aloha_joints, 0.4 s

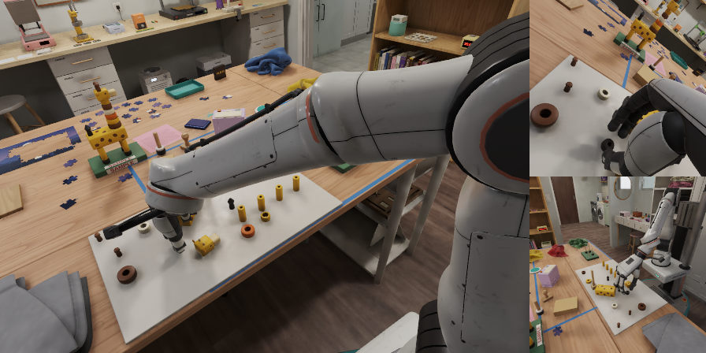R joints -33 4 118 -52 35 57, 564 263 44, 4 1 -100, 100 1 4, 31, tips 22 40 176, 33 93 178, 9 93 178, -14 57 94, -31 55 85. Torso joints 286. Base. Camera 36 286 586, 69 -36 -63, -50 -86 -7
[-0.582, 0.070, 2.068, -0.899, 0.603, 0.990, 0.23, 0.022, 0.040, 0.176, 0.033, 0.093, 0.178, 0.009, 0.093, 0.178, -0.014, 0.057, 0.094, -0.031, 0.055, 0.085, 0.286, 0.000, 0.000, 0.000]

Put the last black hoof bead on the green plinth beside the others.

[-0.581, 0.092, 2.089, -0.953, 0.563, 1.073, 0.23, 0.022, 0.040, 0.176, 0.033, 0.093, 0.178, 0.009, 0.093, 0.178, -0.014, 0.057, 0.093, -0.030, 0.055, 0.085, 0.286, 0.000, 0.000, 0.000]
